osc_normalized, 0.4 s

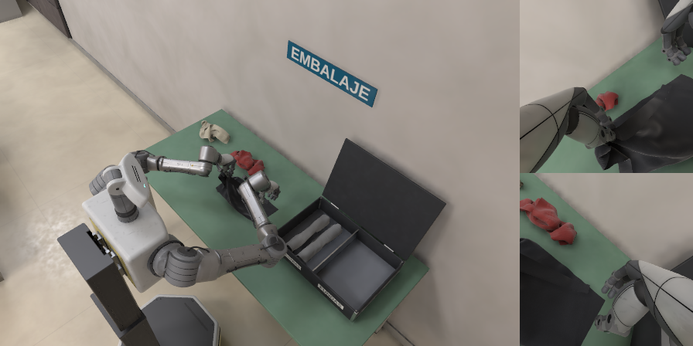R 700 -17 111, -14 -1 -99, 99 9 -14, 41, tips 14 22 134, 25 80 135, 6 79 136, -11 80 131. L 659 218 135, 0 0 -100, -100 0 0, 0, tips 17 -42 135, 24 -55 136, 6 -56 137, -11 -51 132. Base. Camera -154 -811 1603, 47 47 -75, 72 -69 2

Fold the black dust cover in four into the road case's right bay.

[-0.004, -0.107, 0.020, 0.000, 0.000, -0.061, 0.20, 0.000, 0.000, 0.000, 0.000, 0.000, 0.000, 0.000, 0.000, 0.000, 0.000, 0.000, 0.000, -0.215, 0.072, 0.271, 0.000, 0.000, 0.000, 1.00, 0.000, 0.000, 0.000, 0.000, 0.000, 0.000, 0.000, 0.000, 0.000, 0.000, 0.000, 0.000, 0.000, 0.000, 0.000]
